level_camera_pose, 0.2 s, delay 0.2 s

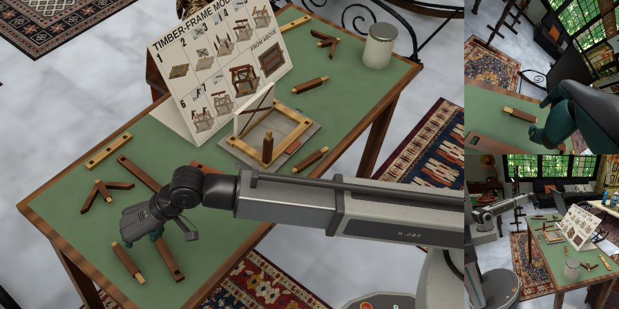R -206 1046 588, -9 98 19, -94 -2 -34, 21, tips 15 19 122, 15 75 123, 6 36 87, -8 32 78, -18 32 71. Base. Camera 1188, 0 78 63, 100 0 0
R449761397491598519406498466021t500500500i500500500m500500500r500500500l500500500 B500500500

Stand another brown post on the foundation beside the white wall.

R444776392481595525418499442021l501500500
